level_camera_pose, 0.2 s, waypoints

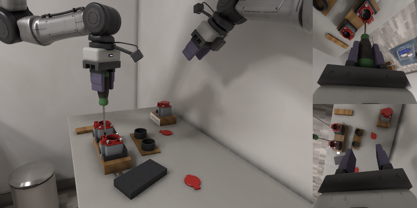R 121 26 643, -48 74 47, 70 -1 72, 50. L -148 122 544, -4 100 2, -44 0 -90, 29. Base. Camera 372, 1 30 95, 100 -4 0
R530507411452574547570499572050 L463530386496600502456500410029 B500500500

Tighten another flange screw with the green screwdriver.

L463531386497600504416500446000
